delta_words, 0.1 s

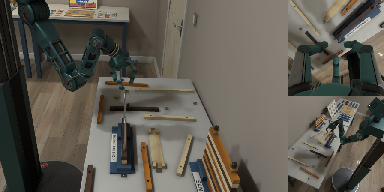R -55 581 1109, 19 98 2, -91 19 -37, 49, tips 0 -33 152, 29 17 152, -28 16 152. Base. Camera 864, 3 50 87, 100 -6 0

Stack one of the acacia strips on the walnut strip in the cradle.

R right 7 down 10 away 51 tipnear 1 ccw 5 tipleft 1 open 1t500500500i499500500m500500499 B500500500
